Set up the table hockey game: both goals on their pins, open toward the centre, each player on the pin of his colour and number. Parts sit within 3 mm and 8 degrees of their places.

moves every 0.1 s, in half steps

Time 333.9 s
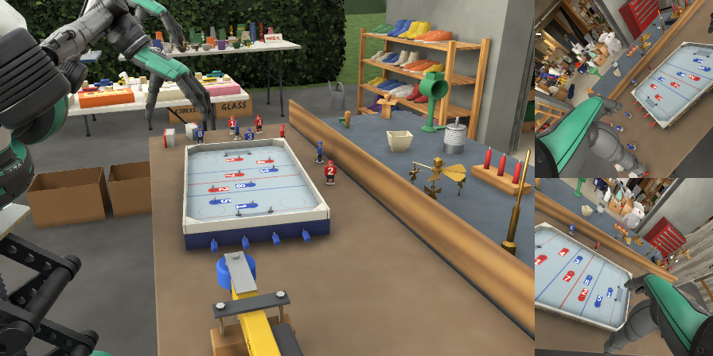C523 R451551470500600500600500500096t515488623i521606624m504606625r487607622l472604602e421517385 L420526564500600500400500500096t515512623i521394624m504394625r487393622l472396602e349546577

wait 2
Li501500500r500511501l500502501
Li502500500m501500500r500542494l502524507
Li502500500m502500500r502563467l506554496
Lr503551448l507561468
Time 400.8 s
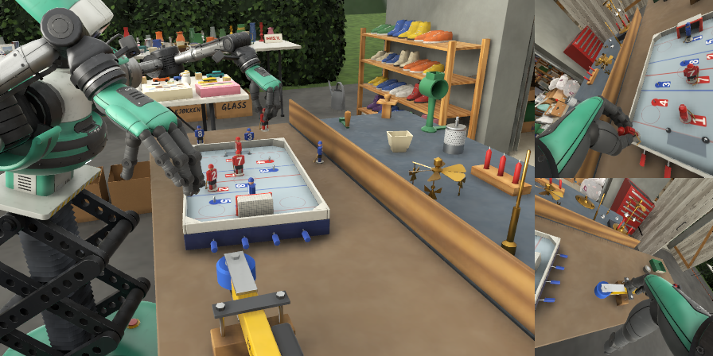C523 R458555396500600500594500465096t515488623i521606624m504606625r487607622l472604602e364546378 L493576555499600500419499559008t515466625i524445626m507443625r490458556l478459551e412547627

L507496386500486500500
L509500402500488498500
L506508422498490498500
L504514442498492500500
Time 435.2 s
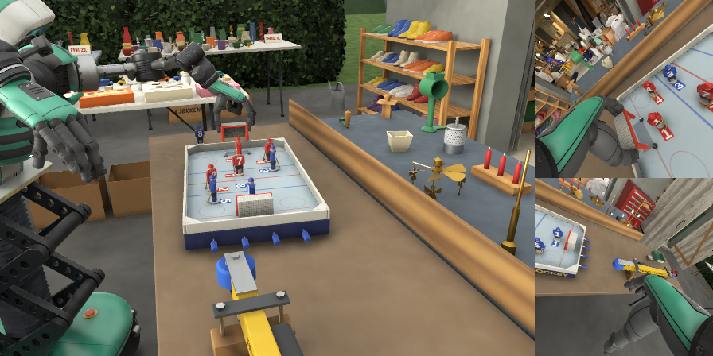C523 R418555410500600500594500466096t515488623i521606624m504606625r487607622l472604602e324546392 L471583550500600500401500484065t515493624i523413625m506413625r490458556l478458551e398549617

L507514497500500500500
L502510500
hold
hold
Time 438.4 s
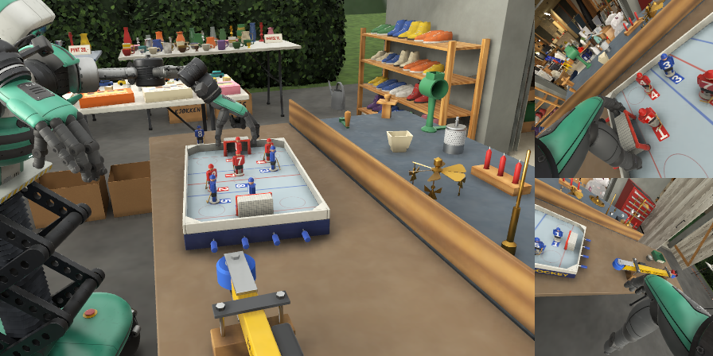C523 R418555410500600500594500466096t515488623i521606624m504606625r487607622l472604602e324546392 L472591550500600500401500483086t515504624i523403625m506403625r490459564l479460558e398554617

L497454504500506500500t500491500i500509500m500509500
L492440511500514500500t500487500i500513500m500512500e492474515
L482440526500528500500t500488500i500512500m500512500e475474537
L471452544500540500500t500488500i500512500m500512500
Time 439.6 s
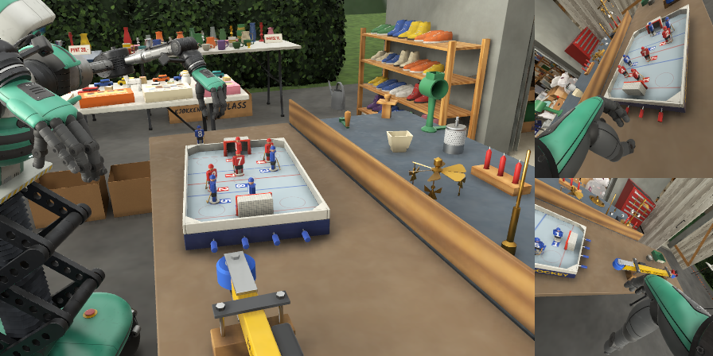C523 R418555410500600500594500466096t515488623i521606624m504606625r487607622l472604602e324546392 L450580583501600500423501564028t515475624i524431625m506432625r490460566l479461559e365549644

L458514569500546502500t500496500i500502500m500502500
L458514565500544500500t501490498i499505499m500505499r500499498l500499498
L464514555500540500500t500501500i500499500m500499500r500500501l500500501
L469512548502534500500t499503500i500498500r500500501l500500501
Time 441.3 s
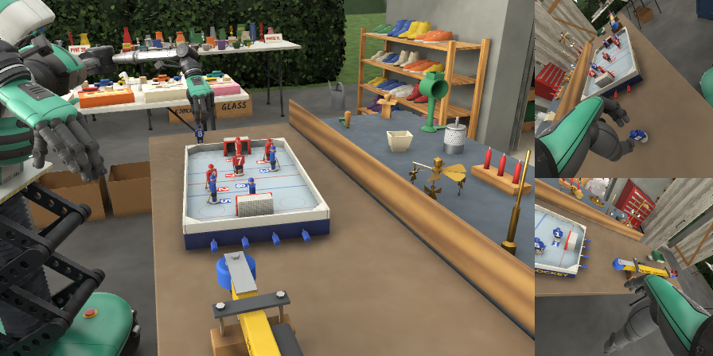C523 R418555410500600500594500466096t515488623i521606624m504606625r487607622l472604602e324546392 L437590602500600500457500590028t515475624i523431625m506432625r490460566l479461560e349547648

L498532498500498500500
L498536498
L500534498t500498501i500501501m500503500
L500528500t500496501i500503501m500505500
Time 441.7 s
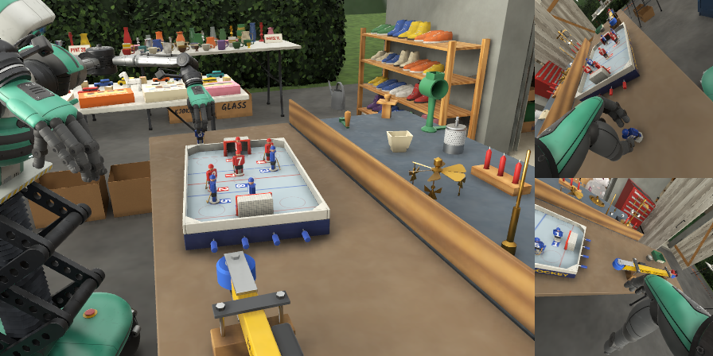C523 R418555410500600500594500466096t515488623i521606624m504606625r487607622l472604602e324546392 L437598602500600500456500590026t515474624i523432626m506433625r490460566l479461560e349547648

L500522502t500495500i500504500m500505500
L500514500t500494500i500506500m500505500
Lt500495500i500506500m500505500
L500502500t500495500i500505500m500505500
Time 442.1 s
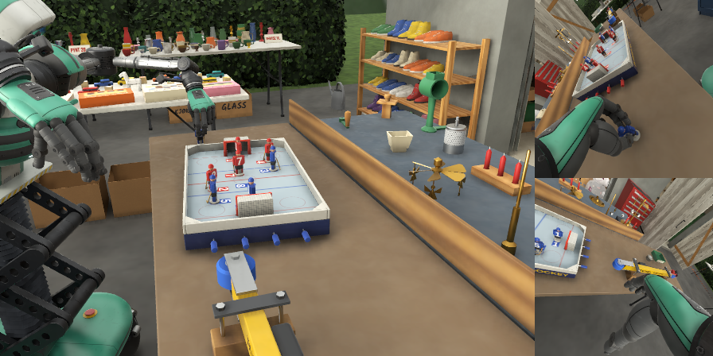C523 R418555410500600500594500466096t515488623i521606624m504606625r487607622l472604602e324546392 L437600602500600500456500590013t515467625i524438626m506440626r490460566l479461560e349548648

Lt500495500i500506500m500505500
Lt500497500i500506500m500503500
Lt500498499i500502499m500501499
L498498500t501490497i499503498m500504498r500500499l500500499
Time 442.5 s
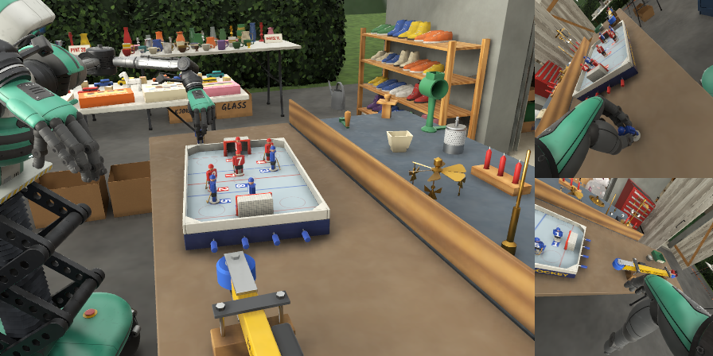C523 R418555410500600500594500466096t515488623i521606624m504606625r487607622l472604602e324546392 L437600602500600500456500590010t515467625i524442626m506442626r490460566l479461560e349548648

L500488500t502482493i499506497m499508496r500500497l500500497
L503472496t502478492i498509497m499510496l501500497
L506456483498496500500m499510495r500500497
L513444463500490500500t502481493i498510496r500500497l501499497
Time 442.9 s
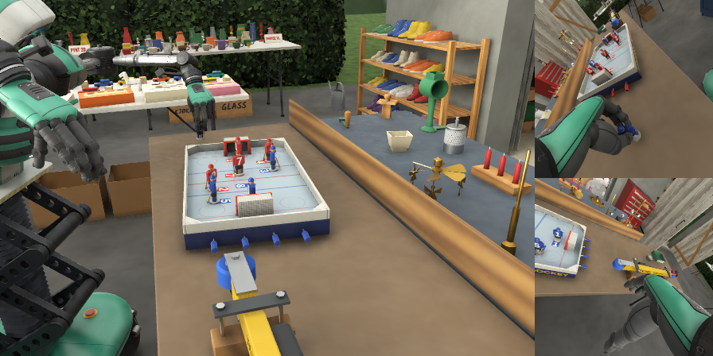C523 R418555410500600500594500466096t515488623i521606624m504606625r487607622l472604602e324546392 L438593599500600500454500589008t515464624i523441626m506442625r490460563l479461557e350547648

L527440437500486500500
L536444414500482500500r500500497l500500498
L543450397500480500500r500500497l500500498e572506480
L546456391500478500500
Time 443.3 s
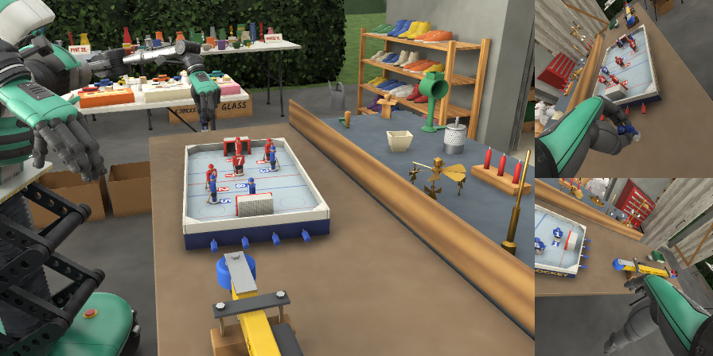C523 R418555410500600500594500466096t515488623i521606624m504606625r487607622l472604602e324546392 L446582580500600500442500582008t515465624i523442625m506442625r491460559l479460553e362549645

L546460389500478500500r499499497l500499498
L546468387500478500500
L548468388498478498500
L546470387498478498500r500499499l500499499e586488433
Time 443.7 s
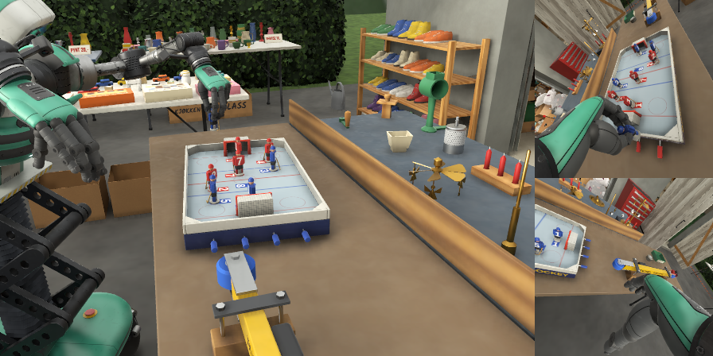C523 R418555410500600500594500466096t515488623i521606624m504606625r487607622l472604602e324545392 L457574556500600500430500571008t515465624i523442625m506442625r490459557l479459552e382550634

L547472385500478500500e584480423
L547474385500478500500e581478411
L549476386500478498500r500498499e572478405
L549480386500478498500e563478398
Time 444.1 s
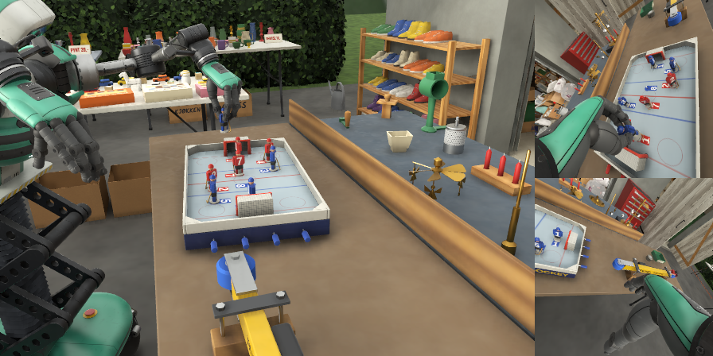C523 R418555410500600500594500466096t515488623i521606624m504606625r487607622l472604602e324546392 L467569532500600500419499559008t515465624i523442625m506442625r490458556l478459551e399545616

L549484386500478498500e554478390
L549490386498478498500e545478383
L548502388498478500500e533482379
L545512393500480498500
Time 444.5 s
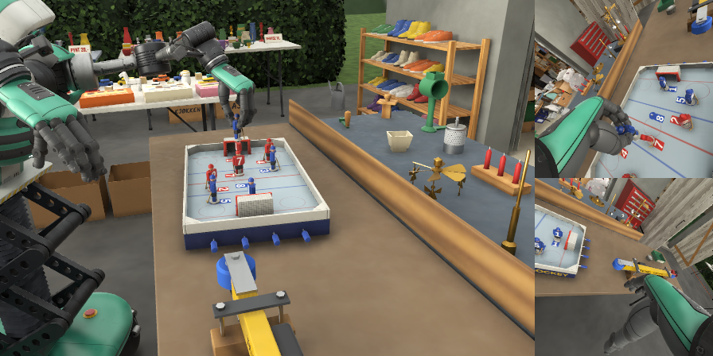C523 R418555410500600500594500466096t515488623i521606624m504606625r487607622l472604602e324546392 L478567507499600500411499545008t515465624i523442625m506442625r490457556l478459551e409540590

L539528411500482498500
L530540432498484498500
L520548458498488498500
L513546478500492500500
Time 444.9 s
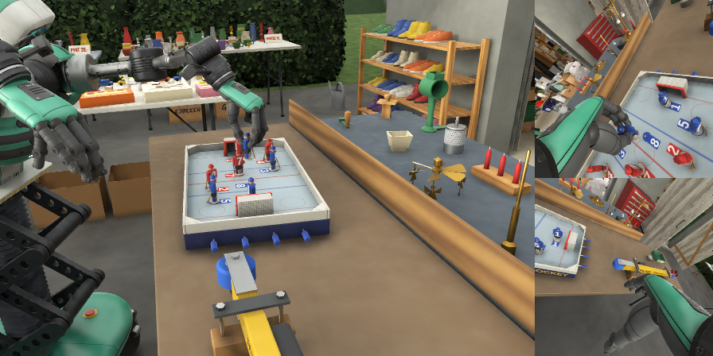C523 R418555410500600500594500466096t515488623i521606624m504606625r487607622l472604602e324546392 L483575493500600500407500536008t515465624i523442625m506442625r490457556l478459551e411541572

L507540493500496500500
L500530498
L500518502
L500510502
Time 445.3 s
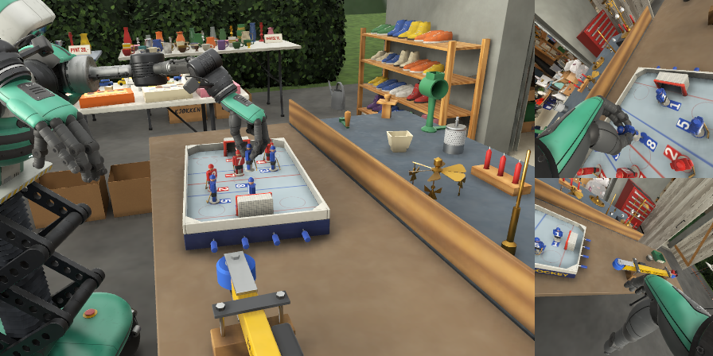C523 R418555410500600500594500466096t515488623i521606624m504606625r487607622l472604602e324546392 L484581493500600500406500535008t515465624i523442625m506442625r490457556l478459551e411544570

hold
L500502500
hold
hold
L498504500
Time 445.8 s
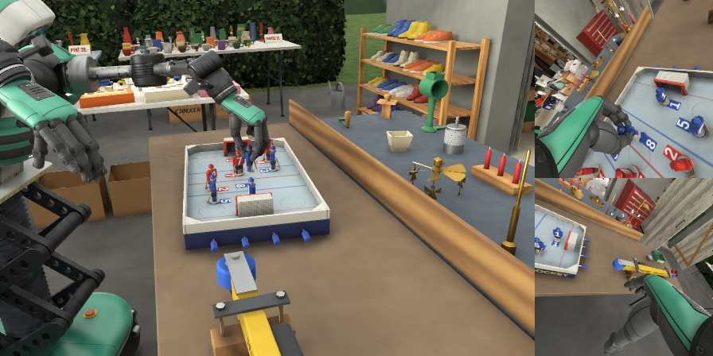C523 R418555410500600500594500466096t515488623i521606624m504606625r487607622l472604602e324546392 L484582493500600500406500535008t515465624i523442625m506442625r490457556l478459551e411545570

L498510500500500498500
L498516500
L500516500500500498500t501481493
L500516500
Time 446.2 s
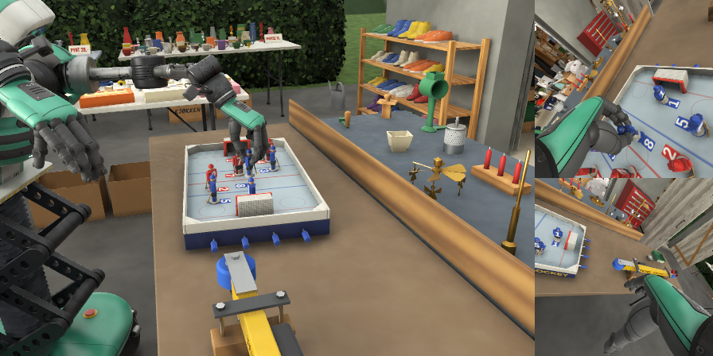C523 R418555410500600500594500466096t515488623i521606624m504606625r487607622l472604602e324546392 L484585493501600500406501535008t515465624i523442625m506442625r490457556l478459551e411546571

L498514500
L498514500e500498502
L500514500
L500514500
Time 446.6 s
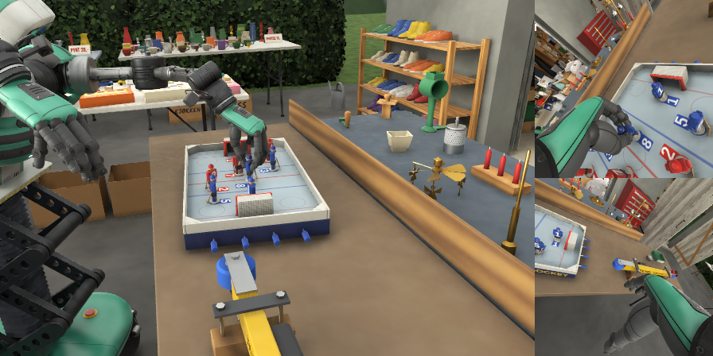C523 R418555410500600500594500466096t515488623i521606624m504606625r487607622l472604602e324545392 L484588493502600500406501535008t515465624i523442625m506442625r490457556l478459551e411547571

L498516500
L500512500
L500506500
hold
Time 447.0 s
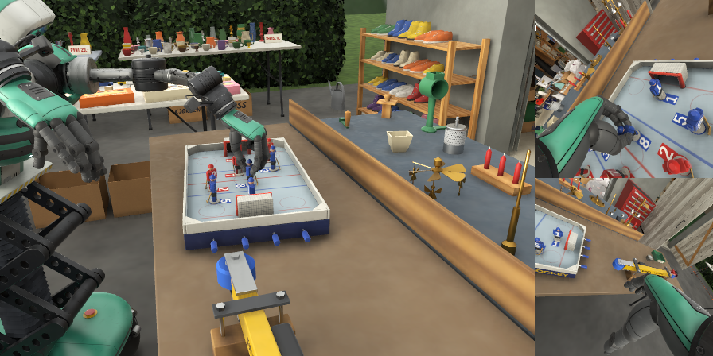C523 R418555410500600500594500466096t515488623i521606624m504606625r487607622l472604602e324545392 L484590493501600500406501535008t515465624i523442625m506442625r490457556l478459551e411548571

L500502502
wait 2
L500502500t501485495i499507498m500507497
Lt500495498i500502499m500503499
Lt500501500i500499500m500499500
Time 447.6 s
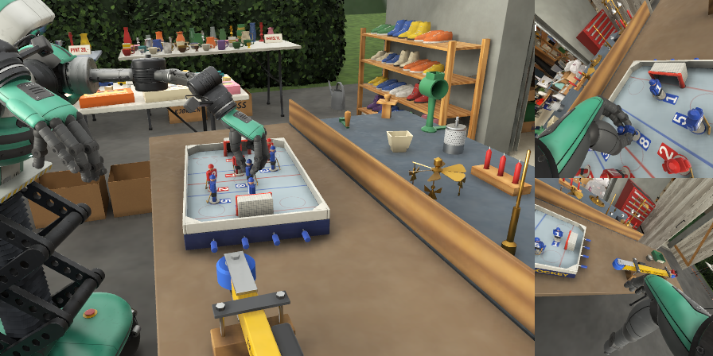C523 R418555410500600500594500466096t515488623i521606624m504606625r487607622l472604602e324546392 L484590493502600500406501535008t515465624i524441625m506442625r490457556l478459551e411548572

Lt500501500i500499500m500499500
Lt500501500i500498500m500498500
L500500500t500502500i500497500m500498500
Lt500506500i500494500m500494500r500501501l500501501
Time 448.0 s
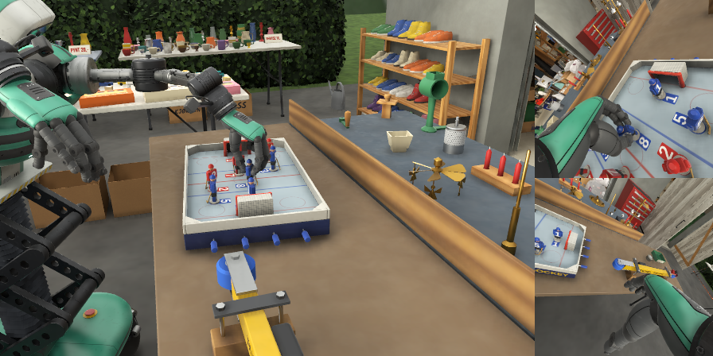C523 R418555410500600500594500466096t515488623i521606624m504606625r487607622l472604602e324546392 L484591493501600500406501535013t514467624i524439625m506440625r490457556l478459551e411548572

Lt500508500i500493500m500492500r500501502l501502503
Lr500502506l500502505
Lt501503500r500501504
Lr500501507
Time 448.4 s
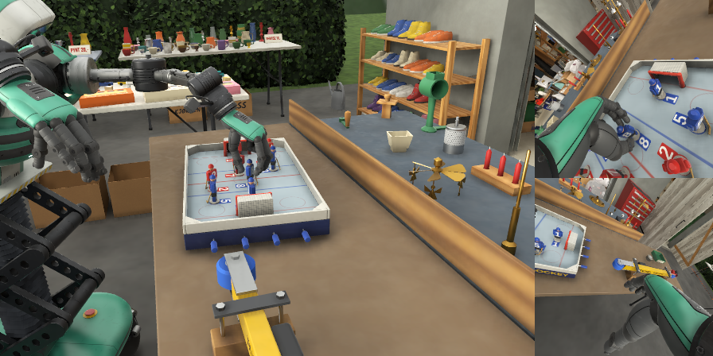C523 R418555410500600500594500466096t515488623i521606624m504606625r487607622l472604602e324546392 L484591493501600500406501535027t515475624i524432625m506432625r490459561l478461555e411548572

Ll501500502
L500496500r500501503
L500486500r500500502l501500502
L500472502r500500501l500500502
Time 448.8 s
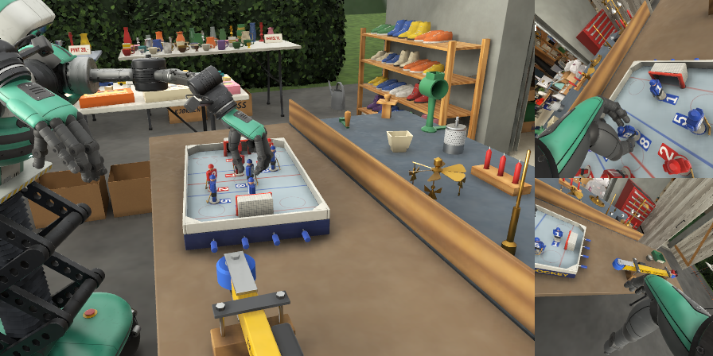C523 R418555410500600500594500466096t515488623i521606624m504606625r487607622l472604602e324546392 L484589493501600500406501535028t515475624i524432625m506432625r490460565l479461558e411548571

L497450504
L497430510
L492414529l500500501
L486410555e497458550
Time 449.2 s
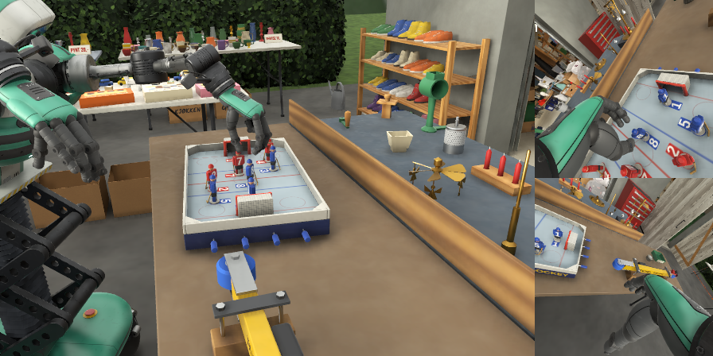C523 R418555410500600500594500466096t515488623i521606624m504606625r487607622l472604602e324545392 L483576495502600500406501535028t515475624i524432625m506432625r490460566l479461559e411542574

L483412574
L480420582
L481434576
L485452563
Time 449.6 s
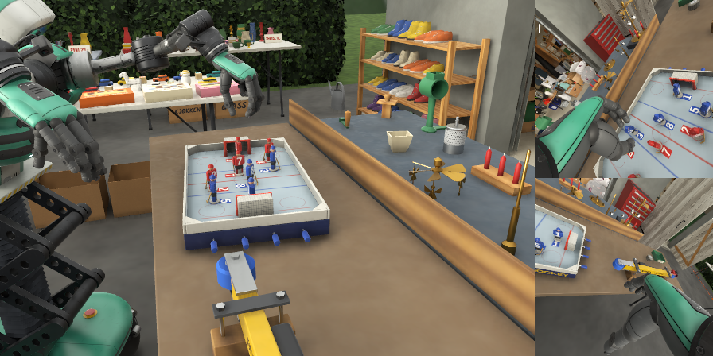C523 R418555411500600500594500466096t515488623i521606624m504606625r487607622l472604602e324545392 L479559511502600500406502535028t515475624i524432625m506432625r490460566l478461560e409536588

L490472545
L492488527
L496498514
hold
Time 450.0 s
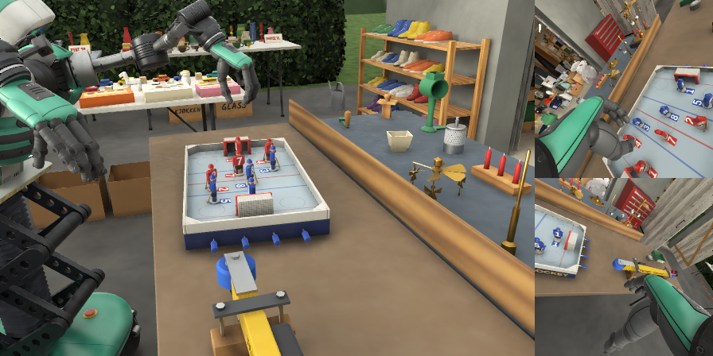C523 R418555410500600500594500466096t515488623i521606624m504606625r487607622l472604602e324546392 L477555518502600500406502535028t515475624i524432625m506432625r490460566l478461560e408535594

hold
hold
hold
hold
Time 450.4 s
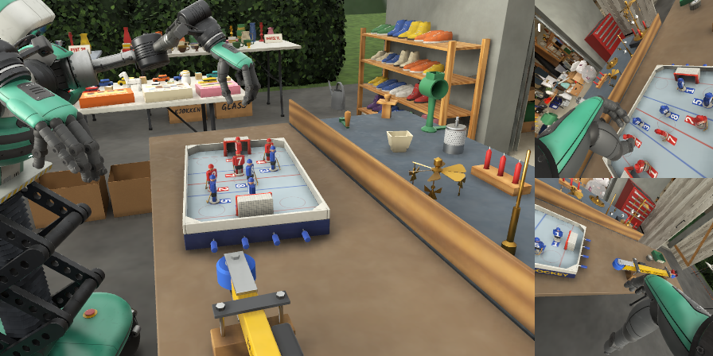C523 R418555410500600500594500466096t515488623i521606624m504606625r487607622l472604602e324545392 L477555518501600500406501535028t515475624i524432625m506432625r490460566l478461560e408535594

hold
hold
hold
hold
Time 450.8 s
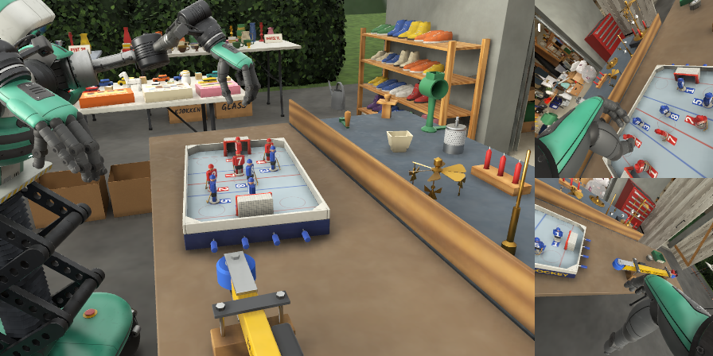C523 R418555410500600500594500466096t515488623i521606624m504606625r487607622l472604602e324545392 L477555518501600500406501535028t515475624i524432625m506432625r490460566l478461560e408535594

done
